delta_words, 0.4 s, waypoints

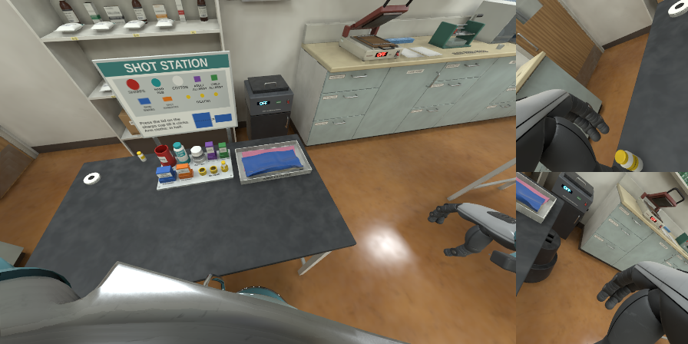R 435 407 139, 0 100 0, 23 0 97, 62, tips 15 8 124, 21 86 125, 4 85 125. L -674 523 34, 0 100 0, 88 0 -47, 46, tips 15 -16 124, 21 -77 126, 4 -77 125. Base. Camera 610, 0 78 63, 100 0 0

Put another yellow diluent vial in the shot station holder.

R right 0 open 1t500500500i500500500m500500500 L down 23 close 6t500496500i500503500m500503500 B500500500
